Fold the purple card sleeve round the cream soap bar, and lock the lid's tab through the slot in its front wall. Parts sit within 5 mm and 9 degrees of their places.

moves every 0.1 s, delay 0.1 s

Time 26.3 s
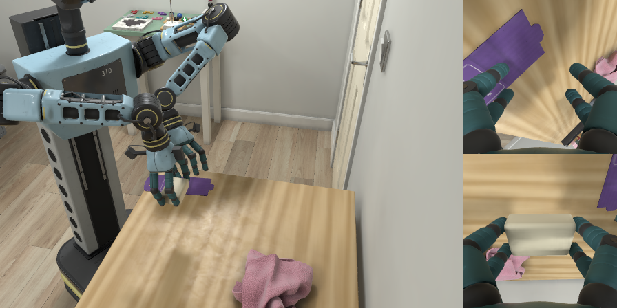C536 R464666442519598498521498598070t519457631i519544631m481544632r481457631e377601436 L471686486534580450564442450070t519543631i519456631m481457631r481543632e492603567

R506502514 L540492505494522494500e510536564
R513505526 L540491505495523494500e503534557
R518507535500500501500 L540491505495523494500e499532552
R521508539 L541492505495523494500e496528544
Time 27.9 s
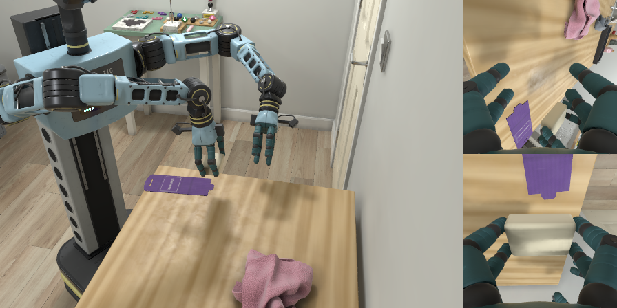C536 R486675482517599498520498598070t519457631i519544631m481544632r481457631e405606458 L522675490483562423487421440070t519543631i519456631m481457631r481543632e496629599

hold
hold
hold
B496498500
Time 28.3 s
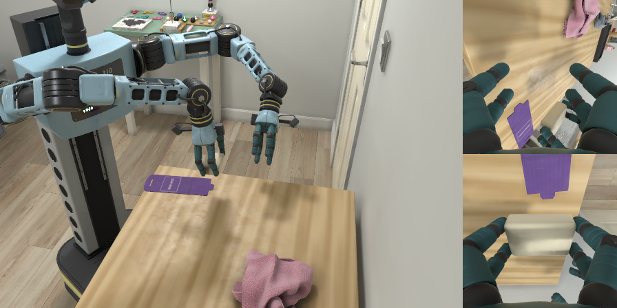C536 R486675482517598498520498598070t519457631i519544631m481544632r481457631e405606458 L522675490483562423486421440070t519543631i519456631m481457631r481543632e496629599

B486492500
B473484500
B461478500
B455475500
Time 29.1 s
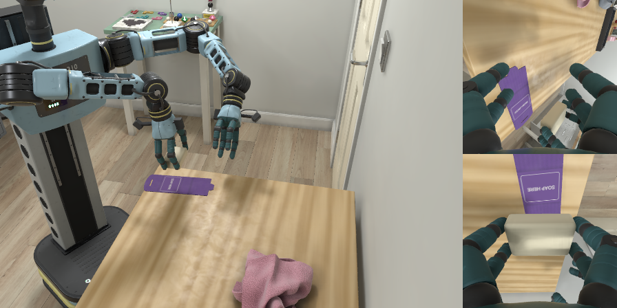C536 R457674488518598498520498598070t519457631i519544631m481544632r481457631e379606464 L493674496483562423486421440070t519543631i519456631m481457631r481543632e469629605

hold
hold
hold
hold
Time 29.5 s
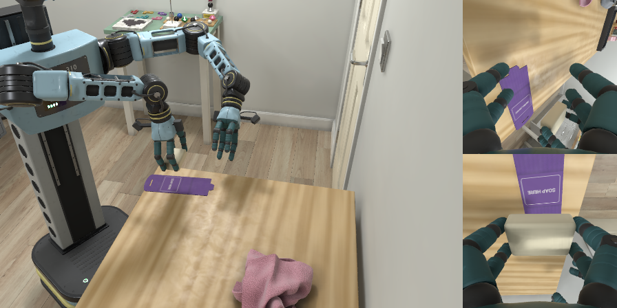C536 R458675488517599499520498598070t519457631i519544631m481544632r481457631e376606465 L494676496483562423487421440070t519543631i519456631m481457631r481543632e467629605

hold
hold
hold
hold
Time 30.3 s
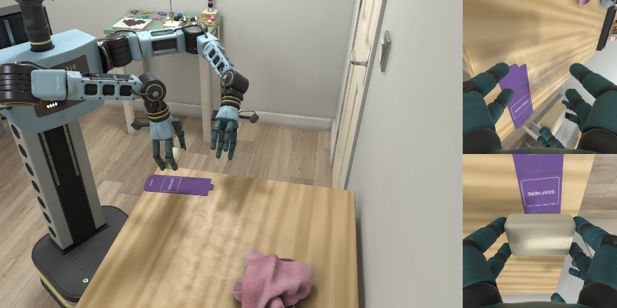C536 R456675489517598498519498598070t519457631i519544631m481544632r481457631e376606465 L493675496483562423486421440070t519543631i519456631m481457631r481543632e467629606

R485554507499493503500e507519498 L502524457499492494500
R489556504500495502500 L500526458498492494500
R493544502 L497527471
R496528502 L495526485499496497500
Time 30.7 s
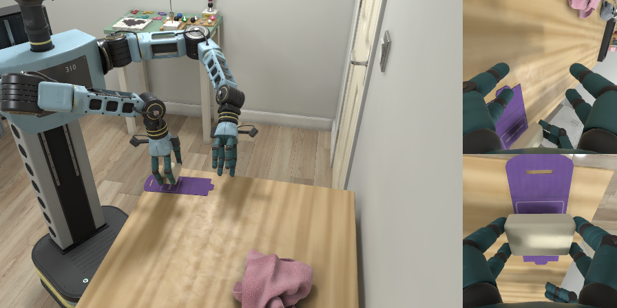C536 R453692490514599499513499599070t519457631i519544631m481544632r481457631e377611463 L494683483492562422486422440070t519543631i519456631m481457631r481543632e469630596

R497513502 L496519495
hold
hold
L498500499
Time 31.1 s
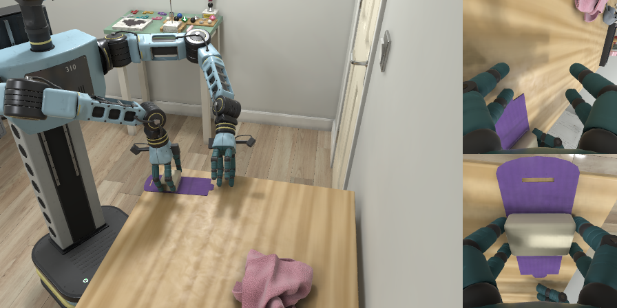C536 R452697491515599499512499599070t519457631i519544631m481544632r481457631e379614463 L493689480495561421486421440070t519543631i519456631m481457631r481543632e470632592

hold
hold
Rt500506500i500490500m500491500r500509500
Rt500499500i500499500m500499500r500499500
Rt500498500i500502500m500502500r500498500
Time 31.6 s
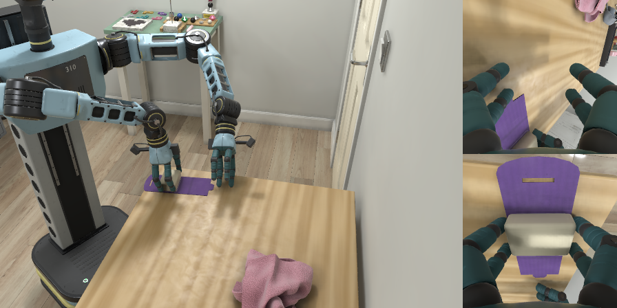C536 R452697491515599499512499599071t519457631i519544632m481544632r481457631e379614463 L493689480496561421486421440070t519543631i519456631m481457631r481543632e470632592

Rt500496500i500504500m500504500r500496500
Rt500493500i500507500m500507500r500494500
hold
Rt500497500i500503500m500503500r500497500
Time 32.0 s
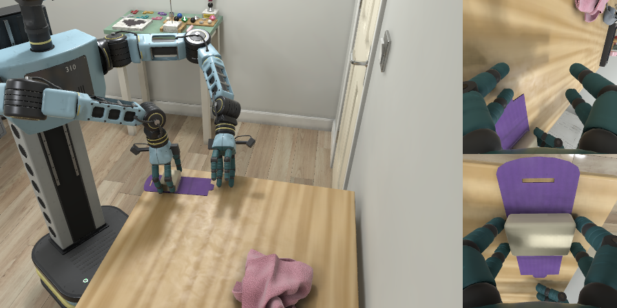C536 R452697491515599499512499599082t519451631i519549632m481549632r481452631e379614463 L493689480496561421486421440070t519543631i519456631m481457631r481543632e470632592

hold
R498493500499500499500
R497483500499500497500
R493475500499500492500
R487474500498500486500e479467490
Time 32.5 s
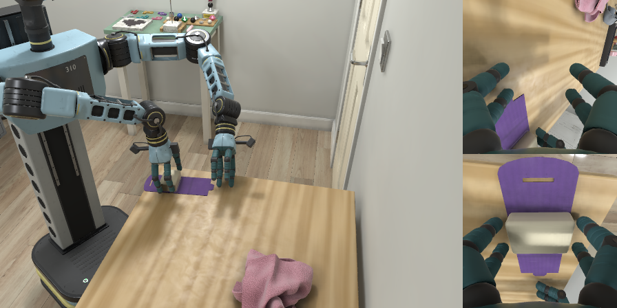C536 R452696491516599498512500599086t519449631i519551632m481551632r481450631e378613463 L493689480495561421486421440070t519543631i519456631m481457631r481543632e470632592

R485479501498500485500
hold
hold
R498499500500500499500
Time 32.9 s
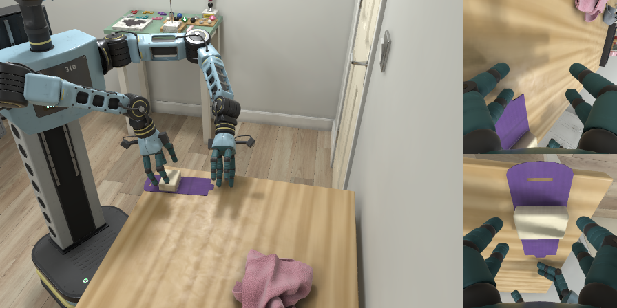C536 R449688491530595496512500599086t519449631i519551632m481551632r481450631e371603460 L493689480495561421486421440070t519543631i519456631m481457631r481543632e470632592

hold
hold
R492500500499500496500t500507500i500496499m500496499r500505499 L496501501
R486501501499500492500t500513500i500490499m500489499r500511499 L495504501
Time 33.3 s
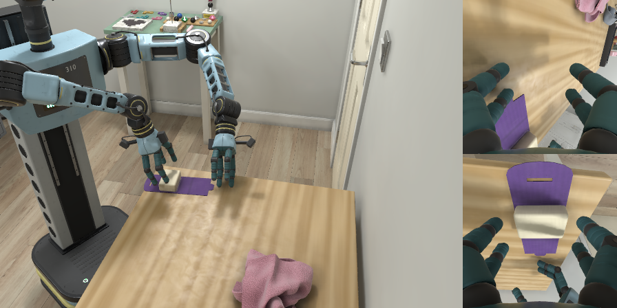C536 R449688491531595496512500599086t519449631i519551632m481551632r481450631e371602460 L493689480495561421486421440070t519543631i519456631m481457631r481543632e470632592

R481502502499500490500t500512500i500489500m500489500r500511500 L494506501
R480503503499500489500t500512500i500488500m500488500r500512500 L493506501
R479503502499500489500t500512500i500488500m500488500r500512500 L491504501
R479504502499500489500t500510500i500488500m500488500r500512500 L489502501
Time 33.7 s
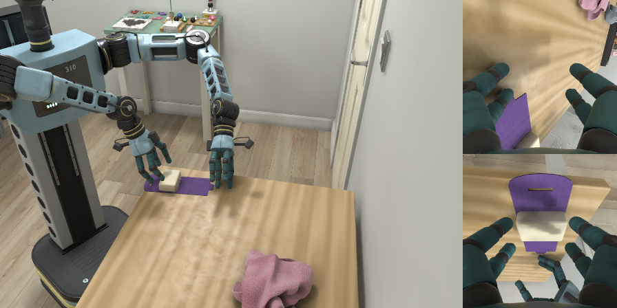C536 R444689491540591495512500599061t519463631i519540631m481540631r481461631e367598460 L492691480495561421486421440070t519543631i519456631m481457631r481543632e470632592

R478504502499500489500t500505500i500494500m500495500r500505500e490493496 L486500501
R479504503499500489500t500503500i500495500m500495500r500505500e491499491 L486500501
R479504503499500489500 L485500502m500497500
R481503503499500490500t500506499i500491498m500491498r500509498 L487499502m500496500
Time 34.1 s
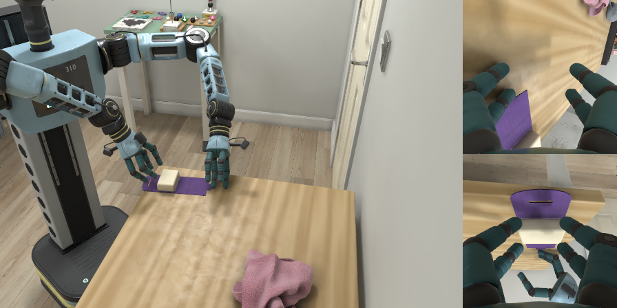C536 R438690492552585493512500599042t519472631i519531631m481531631r481470631e364594459 L488691481496561421486421440070t519543631i519456631m481459631r481543632e470631593

R486502503499500492500t500502499i500496499m500497499r500503499 L490493505500501501500
Rt500499500i500499500m500499500r500499500 L495487511500501502500m500495500
Rm500502501r500497501 L493487528500501505500
L489491544501500507500m500501500
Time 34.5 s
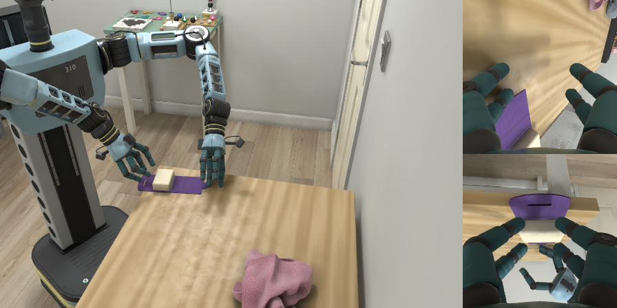C536 R434691493560580493512500599034t519475630i519525630m481526630r481475630e362596455 L485690482495561421487421440070t519543631i519456631m481456631r481543632e469630595

L482501544501500506500m500501500
L479508534501500504500
L483509519m500501500
hold
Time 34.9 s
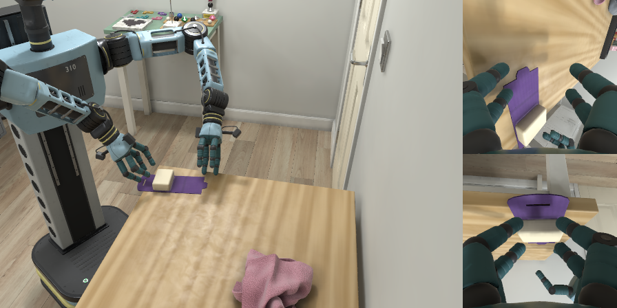C536 R433691493560580492512500599037t519473631i519526631m481527631r481473631e362596455 L481689495491561422492421439070t519543631i519456631m481456631r481543632e466631608

L495501502500501501500
hold
L498499500
hold
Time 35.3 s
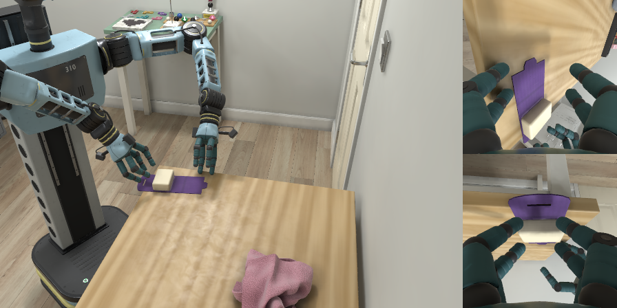C536 R433691493560580492512500599037t519473631i519526631m481527631r481473631e362596455 L479691497490561422492421439070t519543631i519456631m481457631r481543632e465631610

hold
R497505499500499500500 L499499500
R496510499500499499500
R495513499500498499500
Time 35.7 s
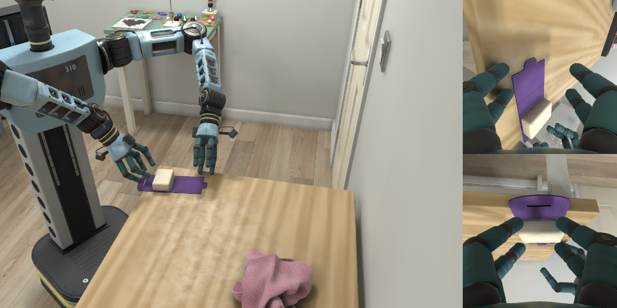C536 R433692493560580493512500599037t519473631i519526631m481527631r481473631e362596455 L479691497490561422492421439070t519543631i519456631m481457631r481543632e465631610

R495513499
R496511500
R498509500500499499500
R499508500
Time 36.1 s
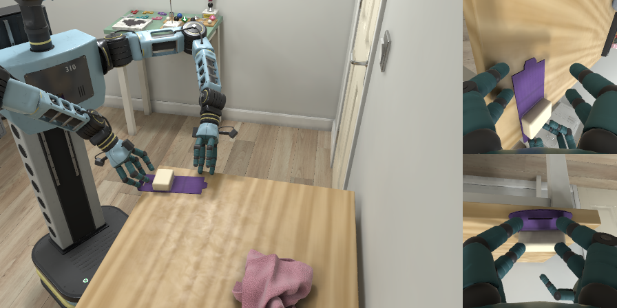C536 R432696493561579494510500599037t519473631i519526631m481527631r481473631e363600453 L479691497490561422492421439070t519543631i519456631m481457631r481543632e465631610

R499508500
hold
hold
hold
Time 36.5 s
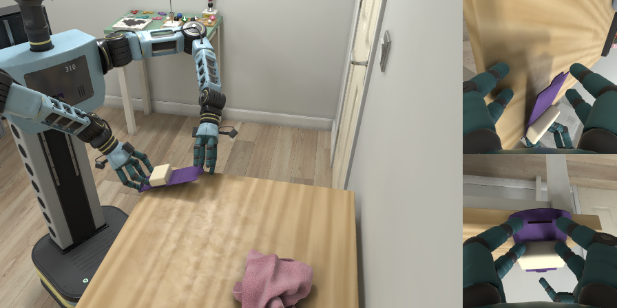C536 R432698493561579494510500600037t518473631i519526631m481527631r481473631e364602452 L479691497490561422492421439070t519543631i519456631m481457631r481543632e465631610

hold
Rt500499501 L498500492500498500500e503493490
L498501484500497500500e506490483
L498500479e507490479
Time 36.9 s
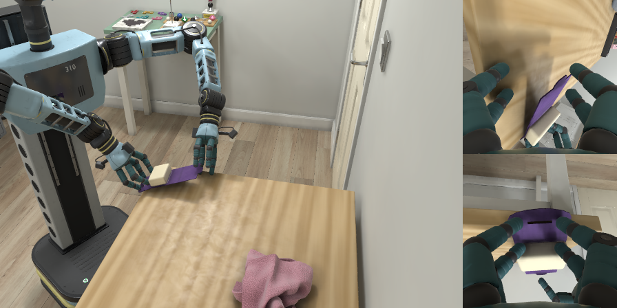C536 R432698493561579494510500600037t518473631i519526631m481527631r481473631e364603452 L478691496490561422493421439070t519543631i519456631m481457631r481543632e465631610

R499499499501500501500 L497500480e506493481
R497493499501500505500 L498499487500499499500e504497486
R496487499501500510500t501499500 Le502498492
R502484500501500514500 L498499498
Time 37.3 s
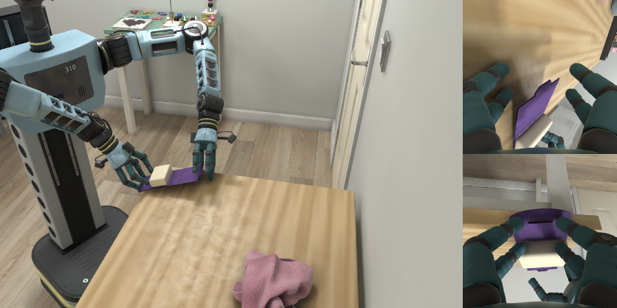C536 R432697492559581494510500600037t518473631i519526631m481527631r481473631e364601453 L478691490492561422494421439070t519543631i519456631m481457631r481543632e467628603

R510486500502500515500
R512492501502500511500e505491514
R508499501t499501500e505504502
R503505500 L498498498
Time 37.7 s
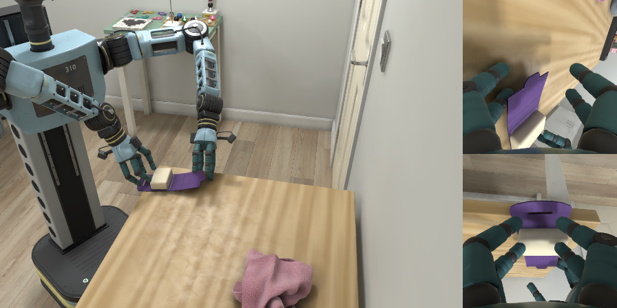C536 R434694492546589495510500599038t519472631i519526631m481527631r481473631e364593460 L478691490492561421494421439070t519543631i519456631m481457631r481543632e468628603

R500507499 L497496497
L496490494
L495483491
R500507499 L493476489
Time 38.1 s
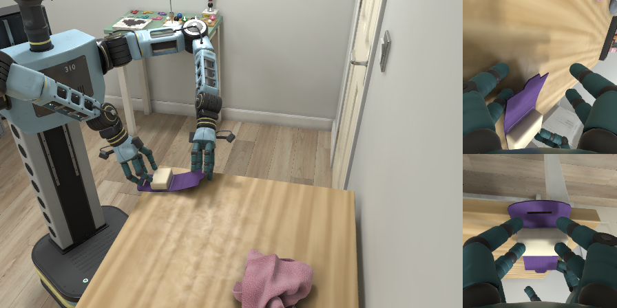C536 R435694493546589495510500600037t518473631i519526631m481527631r481473631e365595459 L477689489492561421494421439070t519543631i519456631m481456631r481543632e468627602

L491471490
Rr500500501 L486469493
Rm500500501 L482469497m500502500e497487505
L477472500e496490509
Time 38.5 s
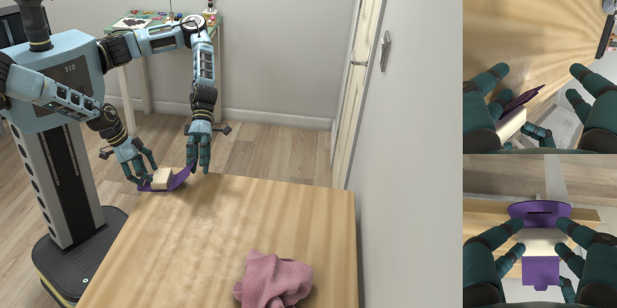C536 R435694492546589496510500600037t518473631i519526631m481527630r481473630e365595459 L474680486493561421494421439070t519543631i519456631m481456631r481543632e467623601

L473475502e497497509
L470480502e497498509
L469484503e497497507
L469490502e498496504
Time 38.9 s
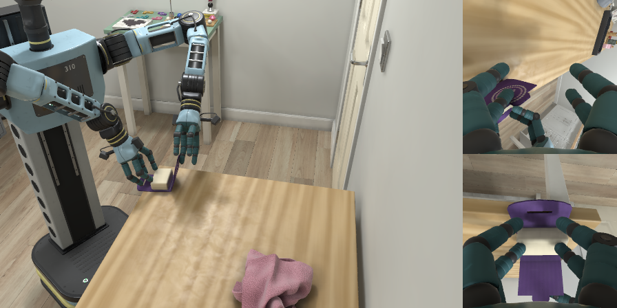C536 R435694492546588496510500600037t518473631i519526631m481527631r481473631e365595459 L465672487493561421494421439070t519543631i519456631m481457631r481543632e466620604

Rm500500502r500499502 L470495502
L472501502
L475506502
Rm500500501 L478511501e502508498
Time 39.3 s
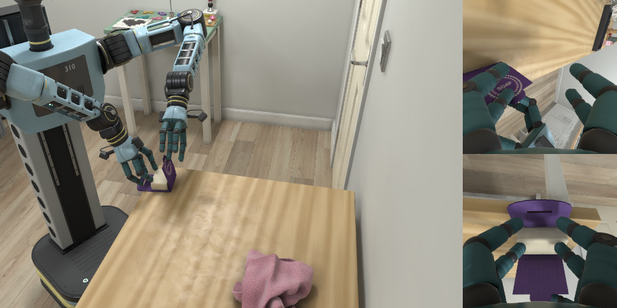C536 R435694492546588496510500600037t518473631i519526631m481527631r481473631e365595459 L456671488493561421494421439070t519543631i519456631m481458631r481543632e466619605

L481513501e503511499
L485515501m500499501e502510496
L489515501501500502500e502506496
L494515500501500508500
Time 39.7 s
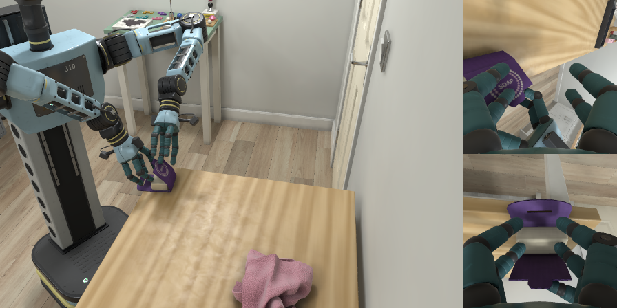C536 R435694492547588495510500600037t518473631i519526631m481527632r481473632e365595459 L450675488493561421494421439070t519543631i519456631m481459631r481543632e466622604

L499514500502500516500m500497500
Rr500499500 L502513499502500520500
R497507500 L503512499502500520500
R494505500500500500500 L503511499501500517500m500496499
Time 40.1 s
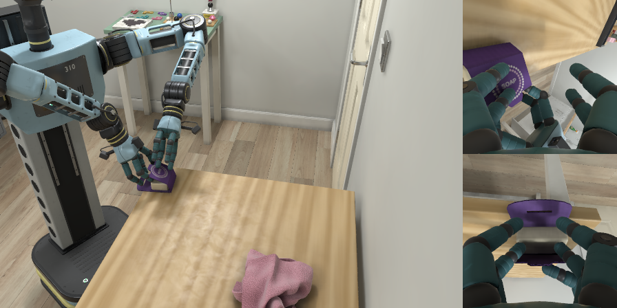C536 R435694493547588495510500600037t518473631i519526631m481527631r481473631e365595459 L449679489482561423507423437070t519543631i519456631m481460632r481543632e467623604

R489503500500500498500m500501500 L501510498501500513500m500494500
R481503500499500495500 L499508499500500502500m500492500
R474503501499501491500 L496504500499500491500
R467507503499500488500 L493502501498500483500m500495499e500492498
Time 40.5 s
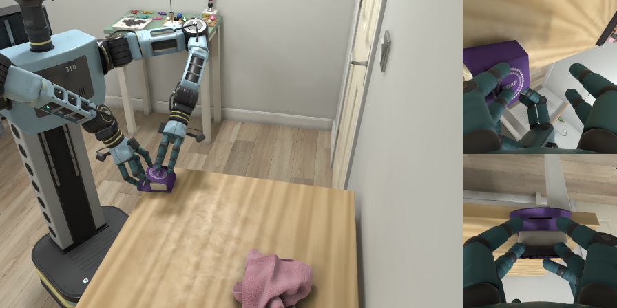C536 R432695492550587495510500600037t518473631i519526631m481527631r481472631e363595458 L450683488475560424516425436069t519543631i519458631m481457631r481543632e467627603

R464514504499500486500r500501500 L492501501498500482500e500496497
R467525504499500485500 L494500500498500487500
R474533504499500483500
R487533503499500482500 Lm500497500
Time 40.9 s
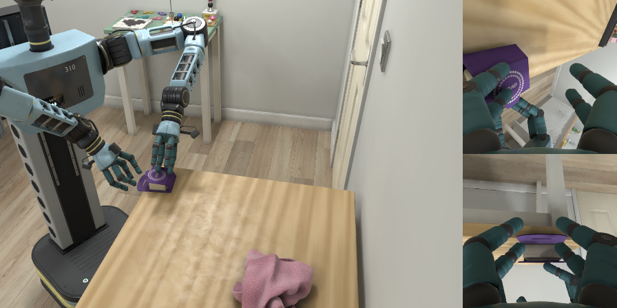C536 R421700493562578493510500600037t518473631i519526631m481527631r481473632e361602450 L448683489486561422502422438069t519543631i519457631m481456631r481543632e467625603

R498528503499500482500
R503518501499500487500 Lm500498500
hold
Lm500499500
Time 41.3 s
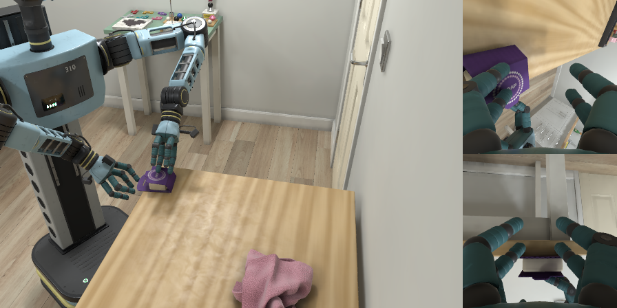C536 R420709494575566493510499600037t518473631i519526631m481527631r481473632e364620444 L449683488487561422501422438069t519543631i519457631m481455631r481543632e467625603

hold
Lm500499501
Lm500500501
hold
Rt500491500i500509501
Rt500475500i500514501
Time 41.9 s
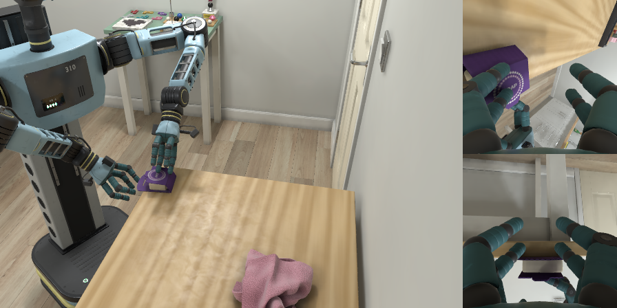C536 R420709494576565493510500600037t518473631i519526631m481527631r481473632e364621444 L449683489486561422501422438069t519543631i519457631m481456631r481543632e467625603

Rt500475500i500514501
Rt500481500i500514500
Rt500491499i500514499
Ri500512499 Lm500500499
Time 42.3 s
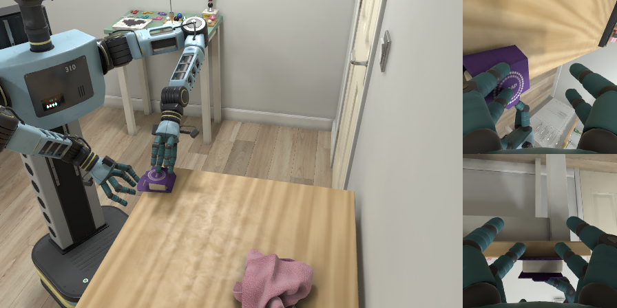C536 R420709494576565493510500600080t518446632i519543632m481527631r481473632e364621444 L449683489486561422501422438069t519543631i519457631m481457632r481543632e467625603

Ri500509499
Ri500507500
Lm500499500
L499500500
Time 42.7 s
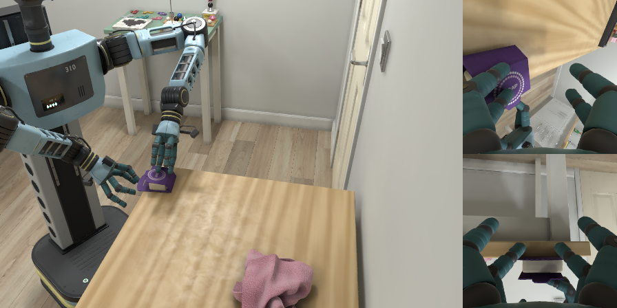C536 R420709494576565493510500600093t518444631i519553631m481527631r481473632e364621444 L449683489486561422501422438069t519543631i519457631m481458631r481543632e467625603

Ri500501500
hold
Lm500498500
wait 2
R497494500500500503500 L501499500501499505500
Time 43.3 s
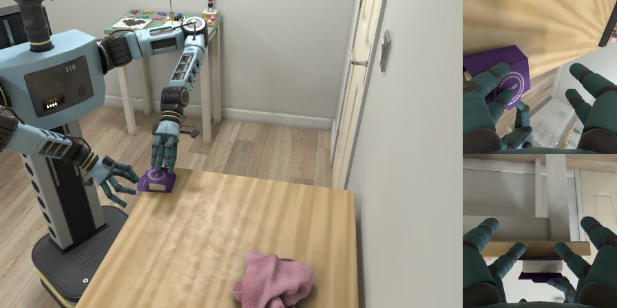C536 R420709494576565493510500600096t518444631i519556631m481527631r481473632e364621444 L449683489486561422501422438069t519543631i519457631m481458631r481543632e467625603

R496489501500500507500 L504499499501499511500
R496485501501499510500 L505498499502499517500
R496485501501499511500 L505497499501499518500
R498485501501500512500 L502495500500500510500m500498501
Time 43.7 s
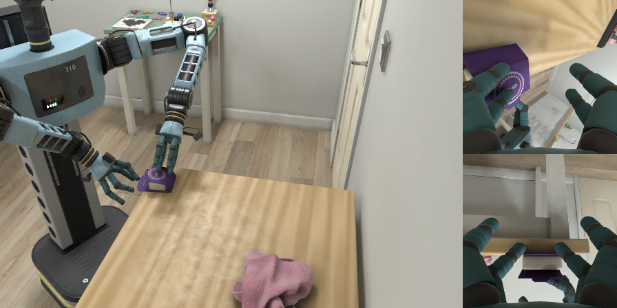C536 R419706494571570493509500600096t518444631i519556631m481527631r481473632e363617445 L450683488479561423512424437069t519543631i519457631m481457631r481543632e467625603

R499486501501500512500 L500493500499500500500
R501486501501500512500 L497490500499500491500
R502487500501500511500 L496488500499500485500e499489500
R505489500501500511500 L494487500499500480500m500499500e499491500
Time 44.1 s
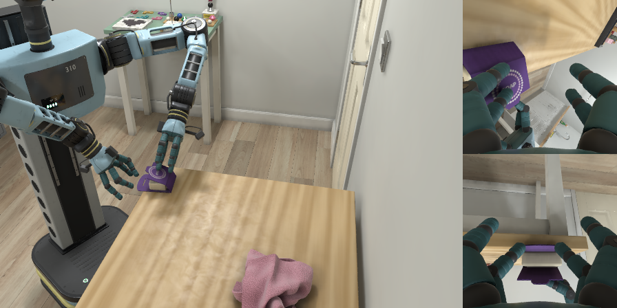C536 R419702494560579494509500600096t518444631i519556631m481527631r481473632e361606448 L450681488479560423512423437069t519543631i519457631m481456632r481543632e467625604

R508492500501500510500 L495486500498500478500e499494501
R512495500501500510500 L499485500498500483500m500500499e499495502
R515496500501500509500 L503484499e499494503
R516497499501500509500 L508485499e498492501
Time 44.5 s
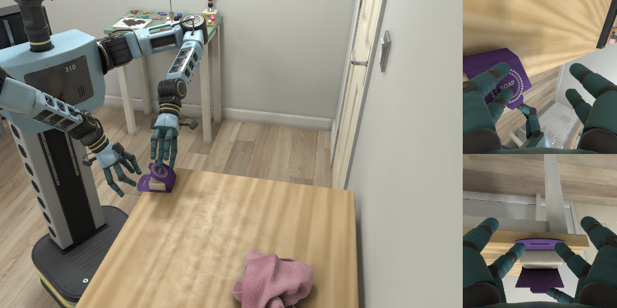C536 R422700494551586495509500600096t518444631i519556631m481527631r481473632e362599453 L450676488492562422496421438069t519543631i519457631m481456631r481543632e467623604

R516498499501500508500 L512485499m500501500e498493502
R515499499501500506500 L516486498
R513500500501500505500 L519487498
R511500500501500504500 L522492498
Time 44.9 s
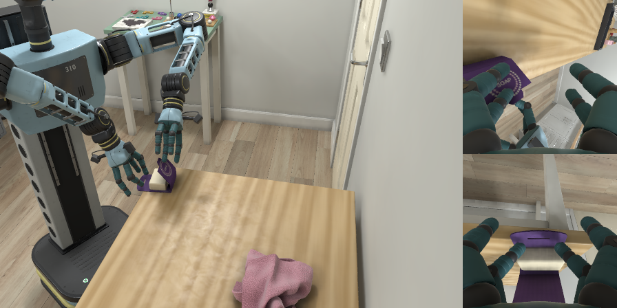C536 R428699494543590496509500600096t518444631i519556631m481527631r481473632e364595458 L454672488493562422494421438069t519543631i519457631m481457631r481543632e466621605

R510500500 L522496498
R509500499e505502504 L516498499
R508500498500500501500 L508499499
R507500497
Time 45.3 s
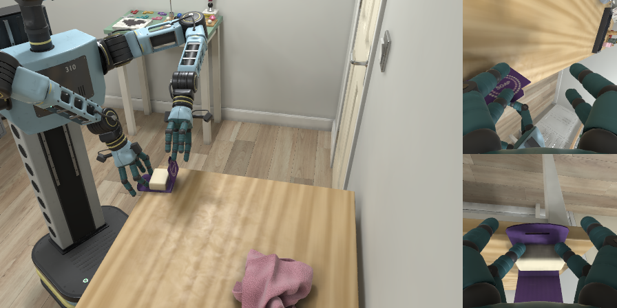C536 R431700494540592496509500600096t518444631i519556631m481527631r481473632e366596460 L461670487493562422494421439069t519543631i519457631m481457631r481543632e466621605

R506500497
R506499497
R506499498 L499500500
R504499499
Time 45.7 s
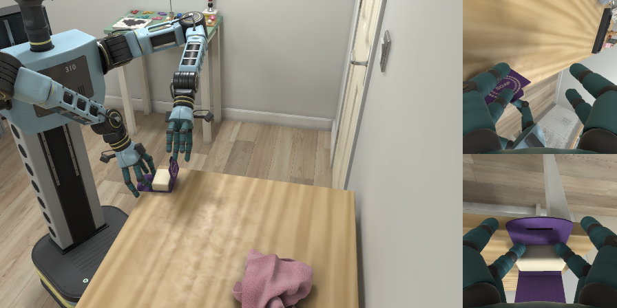C536 R434700493539592496509500600096t518444631i519556631m481527631r481473632e367597461 L462670487493562422494421439069t519543631i519457631m481457631r481543632e466621605

hold
hold
Rt501500500
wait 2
R498501500 L498499500
R498502500 L495499500
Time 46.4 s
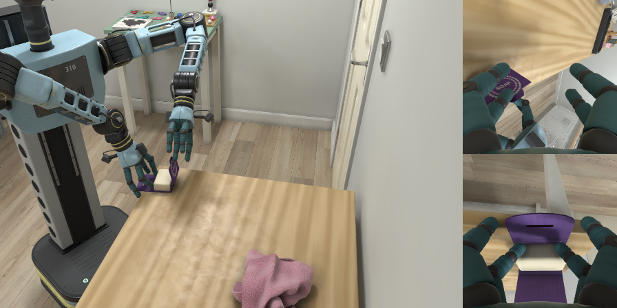C536 R435700492539592496509500600096t519444631i519556631m481527631r481473632e368597461 L462670487493562422494421439069t519543631i519457631m481457631r481543632e466621605

R498503500500501500500 L488499501
R498503500 L480499501
L476502502
L475506502
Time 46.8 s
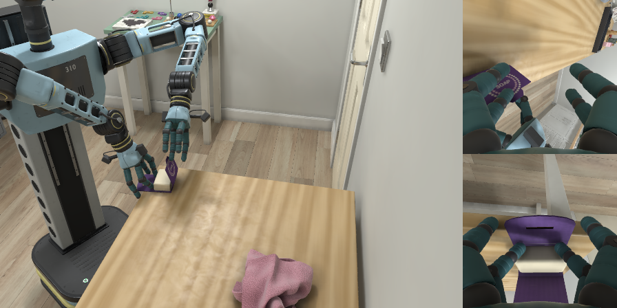C536 R435700492539592496510500599096t519444631i519556631m481527631r481473631e368598461 L458670488493562422494421439069t519543631i519457631m481457631r481543632e466621605

L478510502
L480513501
L484514501
L488514501500501502500e502503496
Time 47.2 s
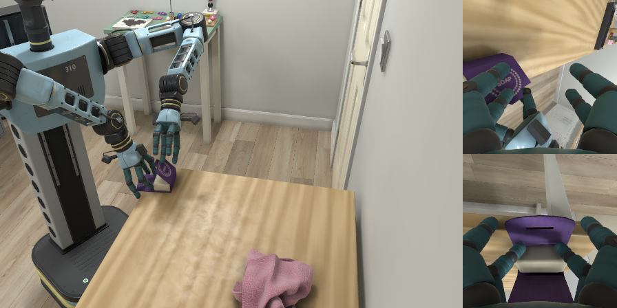C536 R435700492539592496510500599096t519444631i519556631m481527631r481473631e368598461 L451674488493562422494421439069t519543631i519457631m481457631r481543632e466621605

L493514501501501508500e502503497
L498514500502500515500m500499500e502507498
L501513500502500520500
R499501500500500500500 L502513500502500520500
